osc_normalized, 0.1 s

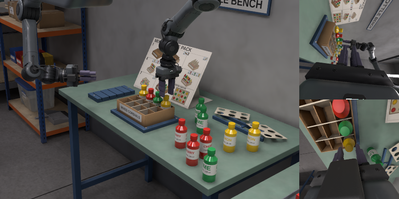R 400 -56 135, 0 0 -100, 100 0 0, 40. L 200 236 170, 82 -57 0, 0 0 100, 14. Base. Camera -601 -1205 704, 58 73 -37, 79 -61 3

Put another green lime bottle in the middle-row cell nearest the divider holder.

[0.046, -0.044, 0.086, 0.000, 0.000, 0.000, 0.15, 0.000, 0.000, 0.000, 0.000, 0.000, 0.000, 0.71, 0.000, 0.000, 0.000]
